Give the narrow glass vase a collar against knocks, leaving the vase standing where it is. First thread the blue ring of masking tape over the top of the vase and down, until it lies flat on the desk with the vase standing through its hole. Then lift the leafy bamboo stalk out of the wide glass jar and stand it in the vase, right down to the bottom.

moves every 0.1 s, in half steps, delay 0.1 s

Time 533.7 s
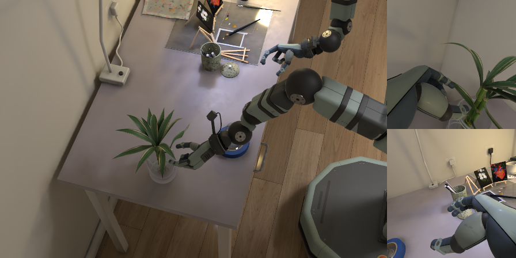C558 R548856526434546441436508577057t512505604i520574605m506574605r491534556e608787577 L471848444416542534537500593025t513487605i512435605m505463562r491466556e557774448

hold
L501498498
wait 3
L502498497
hold
hold
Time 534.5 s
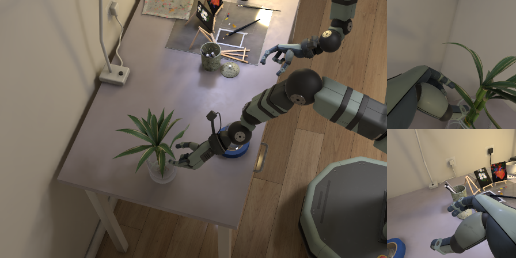C558 R549856526434546441436508577057t512505604i520574605m506574605r491534556e608787577 L471848443416542534538500593025t513487605i512435605m505463562r491466556e557774447

hold
L482498507
L464498515t500498500i500502500
L458500516t500496500i500504500
L459502514498500499500t500498500i500501500
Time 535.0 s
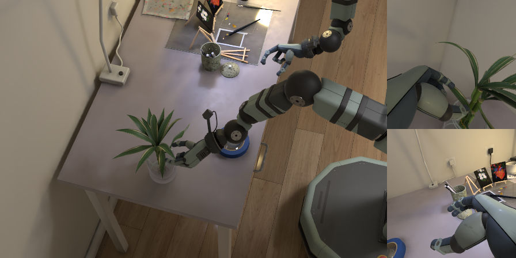C558 R549856526434546441436508577057t512505604i520574605m506574605r491534556e608787577 L467848445416542534538500593025t513486605i512435605m505463562r491466556e557776447

L462498514t500498500i500502500
L469498512i500501500
L484498505
L496498499
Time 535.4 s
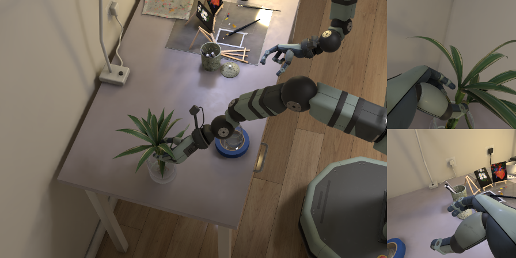C558 R549856526434546441436508577057t512505604i520574605m506574605r491534556e608787577 L458848449416543534538500593021t513484605i513437605m505463562r491466556e556782447

hold
Lt500498500i500502500
Lt500495500i500505500
Lt500495500i500505500
Lt500495500i500505500
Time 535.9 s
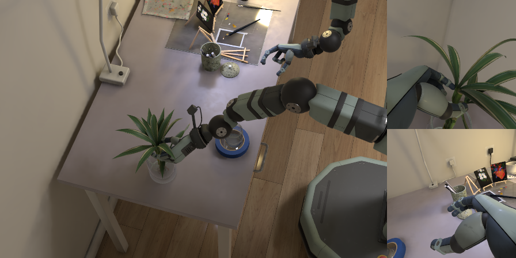C558 R549856526434546440436508577057t512505604i520574605m506574605r491534556e608787577 L458848449416543534538500593018t513482605i513439605m505463562r491466556e555783447

Lt500495500i500505500
Lt500495500i500505500
Lt499495500i500506500
Lt499495500i500506500
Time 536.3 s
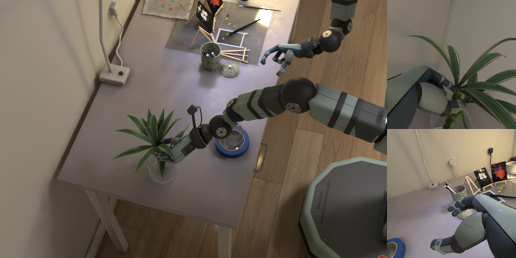C558 R549856526434546441436508577057t512505604i520574605m506574605r491534556e608787577 L458848449416543534538500593008t513475605i513446606m505463562r491466556e555783447

Lt500495500i501506500
Lt500494500i501506500
Lt500497499i500504499
Lt501494497i501506497m500500498r500500498
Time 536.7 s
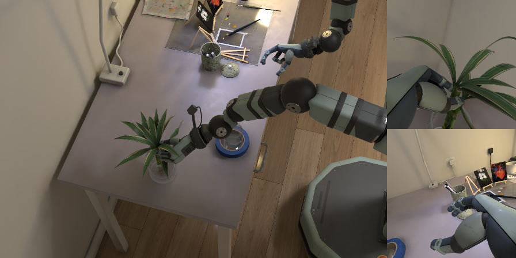C558 R549856526434546441436508577057t512505604i520574605m506574605r491534556e608787577 L458848449416543534538500593001t513471605i513451606m505463562r491466556e555783447

Lt501496498i501504498m500500497
Lt501494499i501505499r500500497
Lt500495499i500504499m500500497
Lt500496499i500504499m500500497r500500498
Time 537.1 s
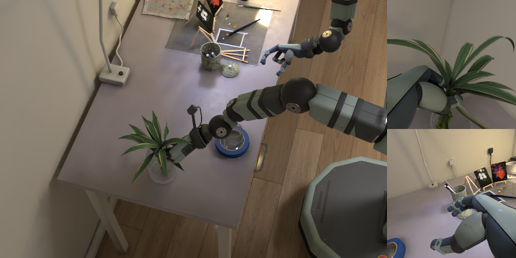C558 R549856526434546440436508577057t512505604i520574605m506574605r491534556e608787577 L458848449416543534538500593000t513466604i514456605m505463560r491466553e555783447

Lt500497499r500500498
Lt500498499i500502499r500499498
hold
hold
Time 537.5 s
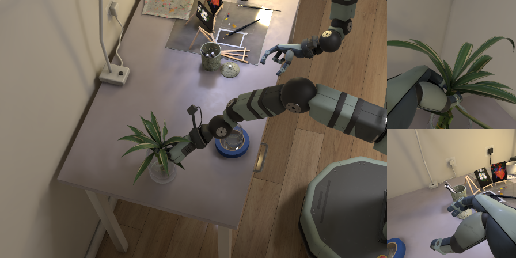C558 R549856526434546441436508577057t512505604i520574605m506574605r491534556e608787577 L458848449416543534538500593000t513466604i514456604m505463557r491465550e555783447

hold
Li500502500
Lt500498500
Lt500500501i500500501m500500505r500501505
Lt500498501i500498501
Lt500499500i500499500
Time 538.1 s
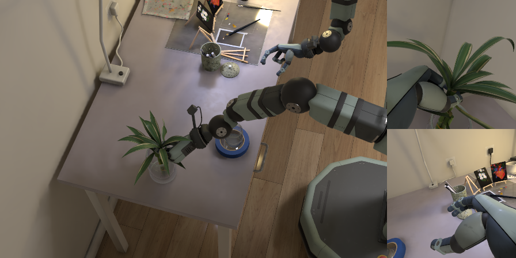C558 R549856526434546440436508577057t512505604i520574605m506574605r491534556e608787577 L458848449416543534538500593000t513467604i514456605m505464558r491466551e555783447

Lt500496498i501505498
Lt500493497i501510496m500500497r500500498
Lm500500497
Lt501495498i501506498r500500498
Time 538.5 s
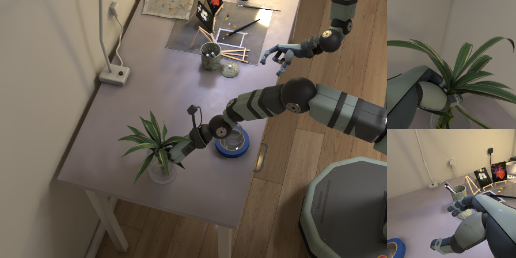C558 R549856526434546441436508577057t512505604i520574605m506574605r491534556e608787577 L458848449416543534538500593000t513466604i514457605m505463561r491466555e555783447

Lt500497499i500503499m500500497r500500498
Lt500498499r500500498
L502498497r500499498
hold
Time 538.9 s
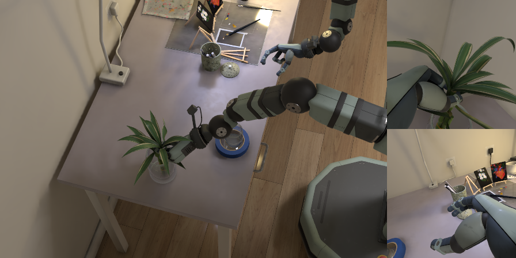C558 R549856526434546440436508577057t512505604i520574605m506574605r491534556e608787577 L458848449416543534538500593000t513466604i514457605m505463557r491466552e555783447

hold
L503484500
L502468501e506484509
L500454503
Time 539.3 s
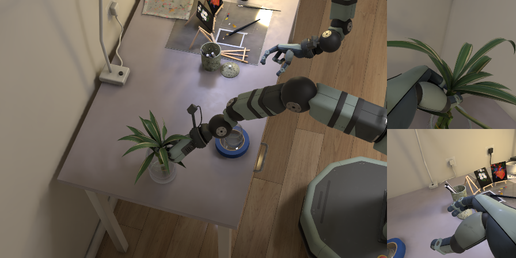C558 R548857526434546441436508577057t512505604i520574605m506574605r491534556e608787577 L458846449416543534538500593000t512467604i514457605m505463557r491465551e556782447

L501446506
L499444504
L499450504
L499460502
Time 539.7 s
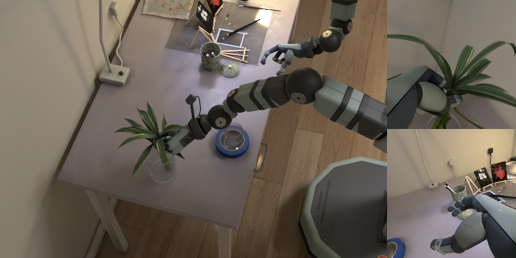C558 R549856526434546440436508577057t512505604i520574605m506574605r491534556e608787577 L457835450416543534538500593000t512467604i514457605m505463557r491465551e558774448

L500472500
L501486498
L503494500
hold
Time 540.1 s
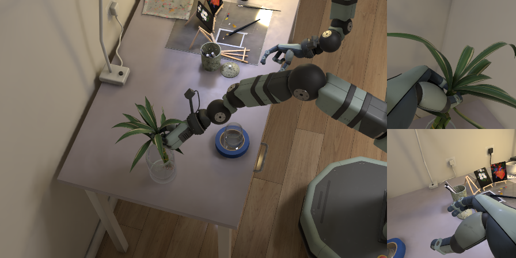C558 R549856526434546441436508577057t512505604i520574605m506574605r491534556e608787577 L457830451416543534538500593000t512467604i514457605m505463557r491465551e559770448

hold
L497484500502498507500
L493468502505498514500
L491454506506500515500
L492442507506500515500
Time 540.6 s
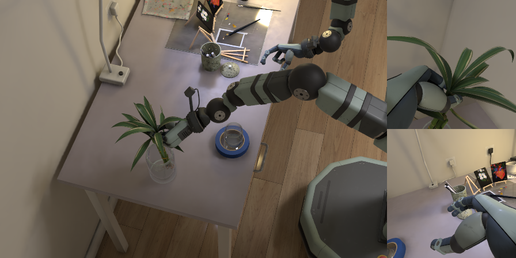C558 R549856526434546440436508577057t512505604i520574605m506574605r491534556e608787577 L455826452414537534537500593000t512467604i514457605m505463557r491465551e559769448

L498432503504500511500
L508430503501504506500
L534444508502514501500
L560466517500522500500
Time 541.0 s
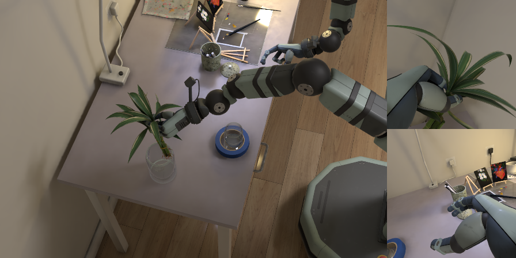C558 R548856526434546440436508577057t512505604i520574605m506574605r491534556e608787577 L455813453412530536538501593000t512467604i514457605m505463557r491465551e562763448

L575488524500528500500e538442499
L580506527500532500500
L582512527500534500500
L581512528500534500500e522464481
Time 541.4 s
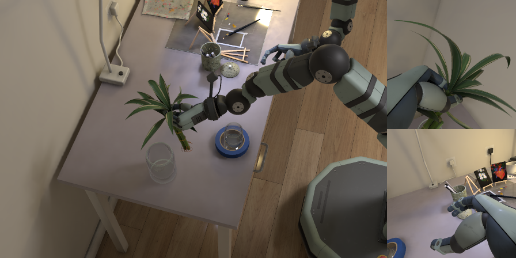C558 R549856526434546440436508577057t512505604i520574605m506574605r491534556e608787577 L470810458420530552555501583000t512467604i514457605m505463557r491465551e570749446

L580510527500532500500t501496499e514468471
L580512527501532498500i501504499
L581512528501534498500t501495498i501505498r500500499
L581510528500534500500t501494498i501506498m500500499
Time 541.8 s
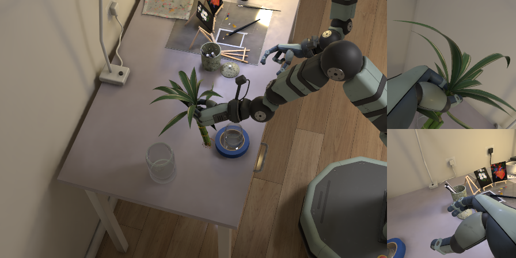C558 R549856526434546440436508577057t512505604i520574605m506574605r491534556e608787577 L487813465436531570574500568000t513466604i514457605m505463557r491465551e574742442

L580510527500532500500t501493498m500500498r500499498
L577512528500532500500i501506498m500500498e503492492
L571510526500530500500i501507497m500500498r500499498e496500495
L559508522502524501500m500499498e488506493
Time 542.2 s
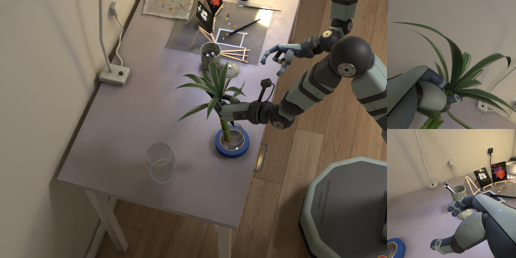C558 R549856526434546440436508577057t512505604i520574605m506574605r491534556e608787577 L505816472454531583588501548000t513466604i514457605m505463555r491464549e578738441

L545506516502518501500e480510483
L530502510501514498500r500500499e480510483
L516500505t501494498i501505498
L506500502500504500500t500497499i500502499m500500501r500500501
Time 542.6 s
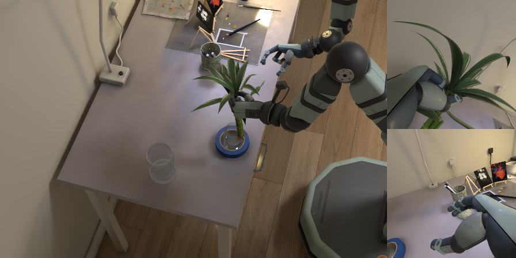C558 R549856526434546440436508577057t512505604i520574605m506574605r491534556e608787577 L515817476466531589594500535000t513466604i514458605m505462553r491464547e575739439

Lm500501502r500501502
L501498498m500501503r500501503
L501498498
L496502505
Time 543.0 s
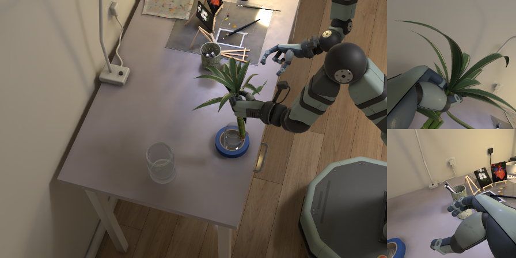C558 R549856526434546440436508577057t512505604i520574605m506574605r491534556e608787577 L516817476468531589594500534000t512466604i514457605m505463555r491465549e575740438

L492504514m500500501r500500501
L488504519
L488502519
L488502519
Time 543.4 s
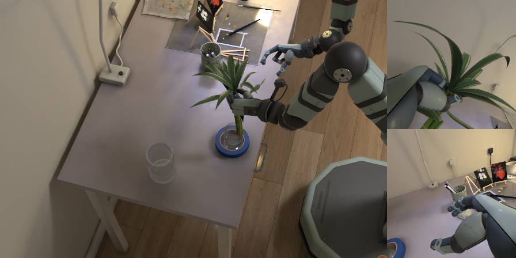C558 R549856526434546441436508577057t512505604i520574605m506574605r491534556e608787577 L514818479468531590594500534000t512466604i514457605m505463557r491465550e575740440

L488504516
L487504518
L487502518
L489502514
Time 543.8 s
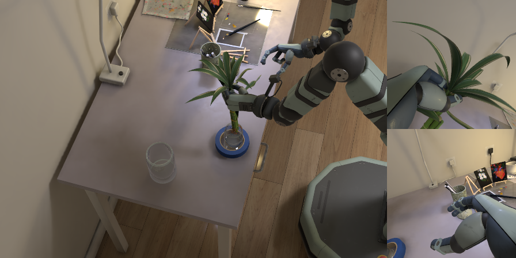C558 R549856526434546441436508577057t512505604i520574605m506574605r491534556e608787577 L510819484468531590594500534000t512466604i514457605m505463557r491465551e574741441

L492502514
L497500508
hold
hold
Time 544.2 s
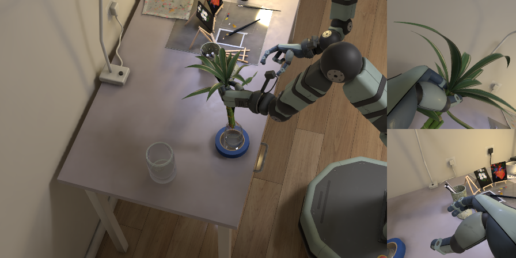C558 R549856526434546440436508577057t512505604i520574605m506574605r491534556e608787577 L509820487468531590594500534000t512466604i514457605m505463557r491465551e573742441

hold
Le483504472
Le467508438
Le462514421
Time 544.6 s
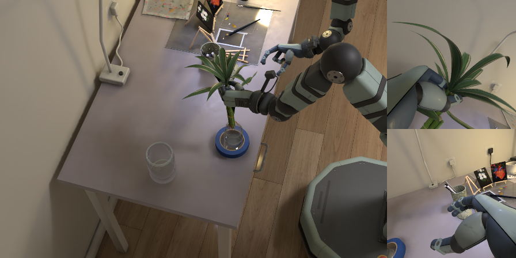C558 R549856526434546440436508577057t512505604i520574605m506574605r491534556e608787577 L509820487468531589594501534000t512466604i514457605m505463557r491465551e572742439

Le462522421
Le463528422
L503498500e466534425
Le470542427
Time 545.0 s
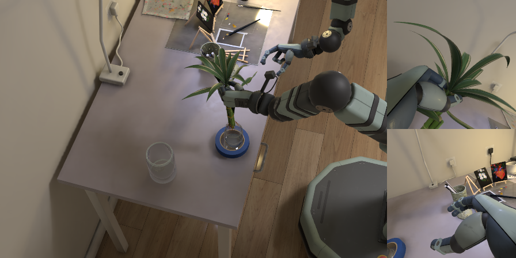C558 R549856526434546441436508577057t512505604i520574605m506574605r491534556e608787577 L509820487468531589594500534000t512466604i514457605m505463557r491465551e564746422

L501498498e473546430
L501496498e476550435
Le480554440
Le482558444
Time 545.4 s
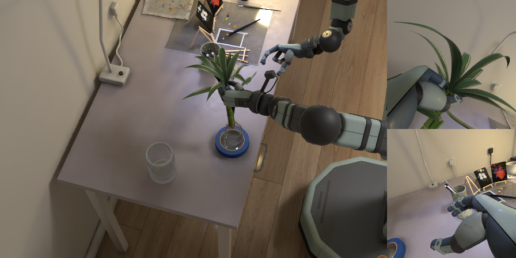C558 R549856526434546440436508577057t512505604i520574605m506574605r491534556e608787577 L509820487467531589594500534000t512466604i514457605m505463557r491465551e559755406

Le486560449
L503498500502502501500e489560454
Le491562458
L502502497e494554468
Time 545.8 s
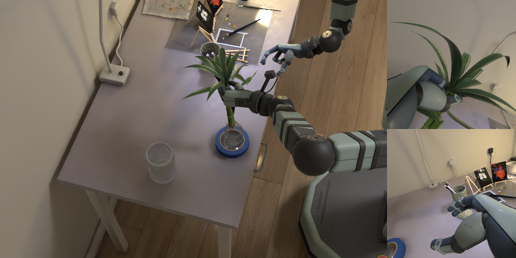C558 R549856526434546440436508577057t512505604i520574605m506574605r491534556e608787577 L509820487468531590594500534000t512466604i514457605m505463557r491465551e556767394

L503516492e495536486
L506528492502500501500
L508532493
L508536493503500502500
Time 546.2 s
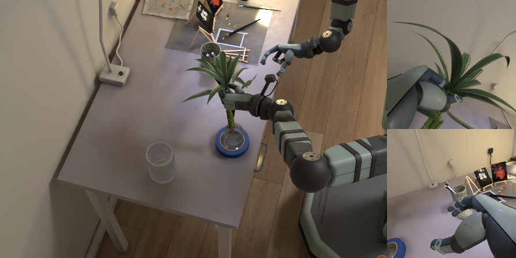C558 R549856526434546441436508577057t512505604i520574605m506574605r491534556e608787577 L509824486468530590594501533000t512466604i514457605m505463557r491465551e554777391

L508540489506500502500
L509544484508500503500
L509546484509500504500
L509546482511498506500
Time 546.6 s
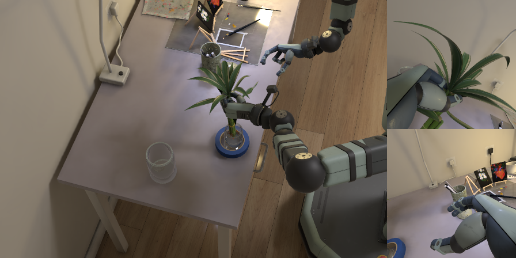C558 R549856526434546441436508577057t512505604i520574605m506574605r491534556e608787577 L510832484468527591594501533000t512466604i514457605m505463557r491465551e553782393

L509544484511500506500
L508538486509500504500
L507530490508500503500
L506524492
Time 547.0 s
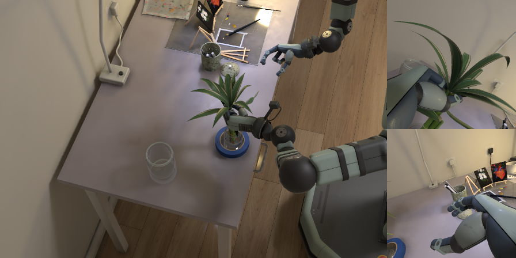C558 R549856526434546441436508577057t512505604i520574605m506574605r491534556e608787577 L512842481467520592594502534000t512466604i514457605m505463557r491465551e551793397

L505520494503498502500
L504514495
L504506498502500501500
hold
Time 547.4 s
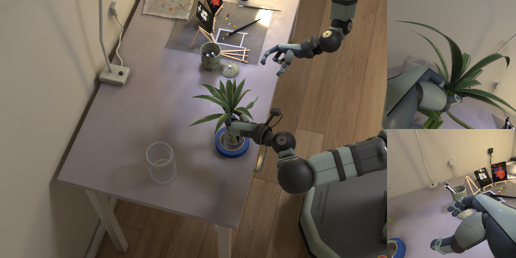C558 R549856526434546441436508577057t512505604i520574605m506574605r491534556e608787577 L512846479466517593594502534000t512466604i514457605m505463557r491465551e550798399

hold
hold
Lt501499500i500502500m500500501
Lt500506501i499494501m500500502r500501502
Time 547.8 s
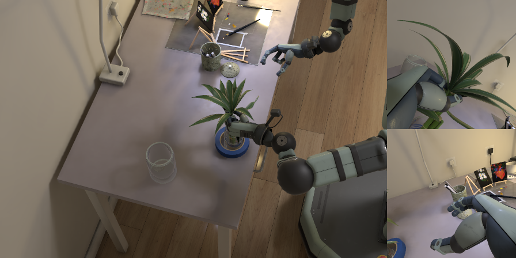C558 R549856526434546441436508577057t512505604i520574605m506574605r491534556e608787577 L512847479466516593594502534000t512466604i514457605m505463557r491465551e550799399

Lt500514501i499485501m500499503r500501504
Lt500516500i499483500m500499503r500501504
Lm500500502
Lm500500503
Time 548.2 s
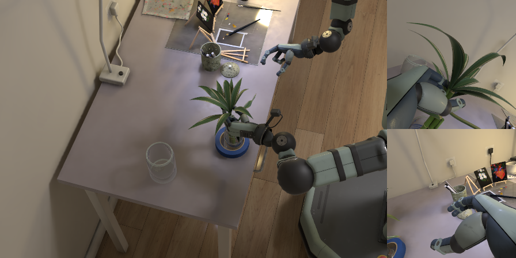C558 R549856526434546441436508577057t512505604i520574605m506574605r491534556e608787577 L512846479466516593594502534011t512477605i513445606m505462560r491466554e550799399

Li499496500r500500501
Lm500501503
Li500499500m500501503
hold
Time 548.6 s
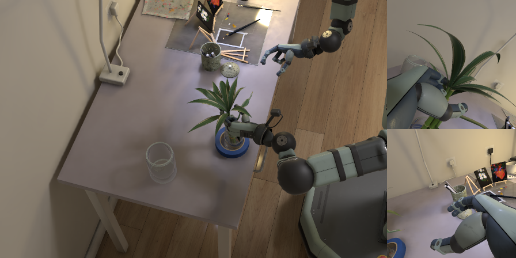C558 R549856526434546441436508577057t512505604i520574605m506574605r491534556e608787577 L512846479466517593594502534020t512483604i512438605m505463562r491466555e550798399

hold
hold
hold
hold
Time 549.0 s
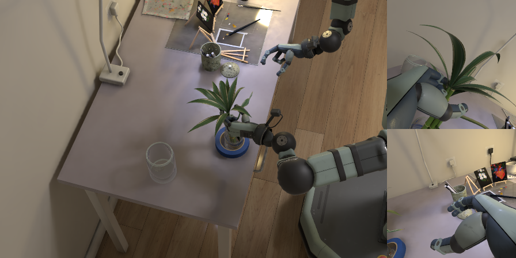C558 R549856526434546441436508577057t512505604i520574605m506574605r491534556e608787577 L512846479466517593594502534020t512483604i513438605m505464564r491466556e550798399

Lm499500500
hold
L504500491m500499500
L512498474m500499500
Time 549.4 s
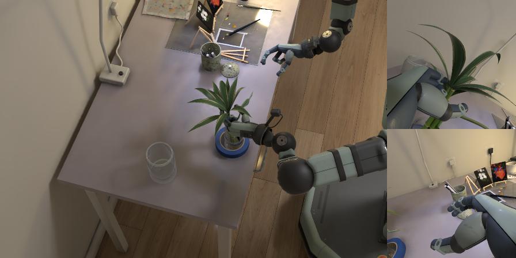C558 R549856526434546441436508577057t512505604i520574605m506574605r491534556e608787577 L512846479466517593594502534020t512483604i513438605m505464563r491466556e550798399

L518494456m500499499e512504461
L522492447m500500499e522512437
L526490439t500503500i499497500e534514418
L527486430t500505500i499495500e542510414
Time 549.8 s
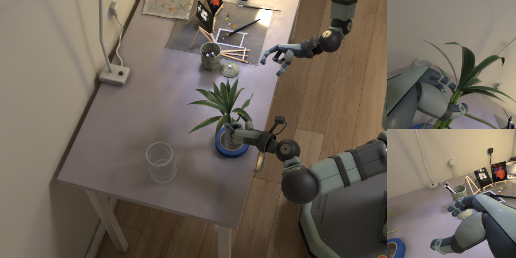C558 R549856526434546440436508577057t512505604i520574605m506574605r491534556e608787577 L515846471466517593594502534020t512483604i513438605m505463563r491466556e553800390

L530482423t500503500i500497500e549492412
L534478415t500505500i500496500
L534474411t500502500i500498500
L534476415t500505500i500495500
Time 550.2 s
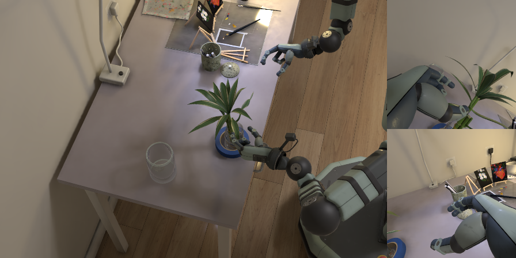C558 R549856526434546441436508577057t512505604i520574605m506574605r491534556e608787577 L521843455466517593594502534027t512488604i512434605m505463562r491466556e564799371

L530478427t500502500i500498500
L522484447t500504500i500496500
L514490468t500507500i500494500
L507496488t500510500i500491500
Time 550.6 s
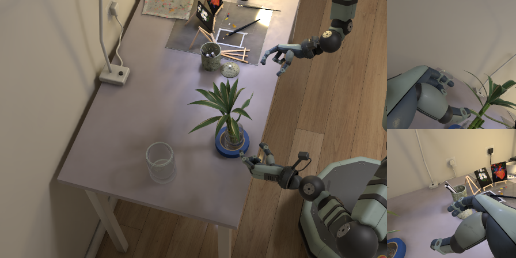C558 R549856526434546441436508577057t512505604i520574605m506574605r491534556e608787577 L527838439466516593594502534032t512492604i512430605m505463562r491466556e581795355

Lt500511500i500489500
Lt501511500i501489499
hold
Li500497499
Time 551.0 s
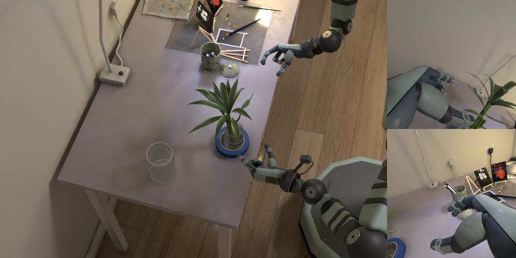C558 R548857526434546441436508577057t512505604i520574605m506574605r491534556e608787577 L528838437466517593594502534053t512505605i512416605m505463562r491466556e584795353

L503498500t500501500
Lt500501500
L503498502
hold
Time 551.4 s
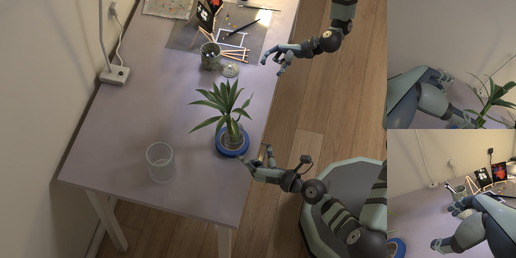C558 R549856526434546441436508577057t512505604i520574605m506574605r491534556e608787577 L528838437466517593594502534057t513508604i513414605m505463562r491466556e584795352

hold
hold
hold
hold
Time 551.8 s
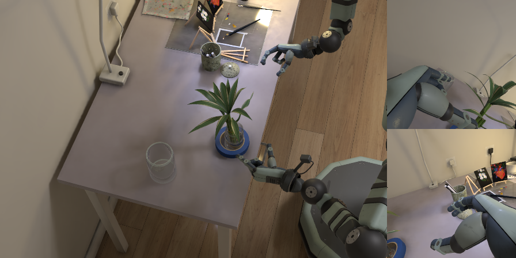C558 R549856526434546441436508577057t512505604i520574605m506574605r491534556e608787577 L528838437466517593594502534057t513508604i513414605m505463562r491466556e584795353

hold
hold
hold
hold
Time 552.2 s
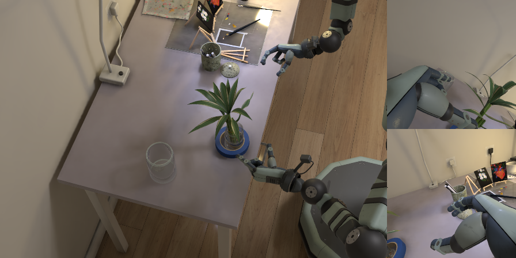C558 R549856526434546441436508577057t512505604i520574605m506574605r491534556e608787577 L528838437466517593594502534057t513509604i513414605m505463562r491466556e584795353

hold
hold
hold
hold
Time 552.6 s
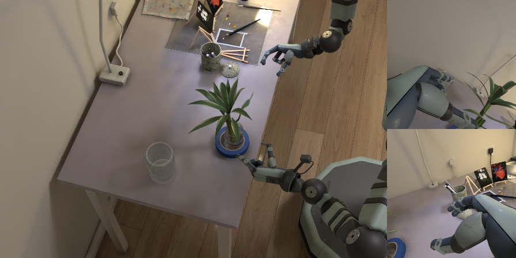C558 R549856526434546441436508577057t512505604i520574605m506574605r491534556e608787577 L528838437466517593594502534057t513509604i513414605m505463562r491466556e584795353

done
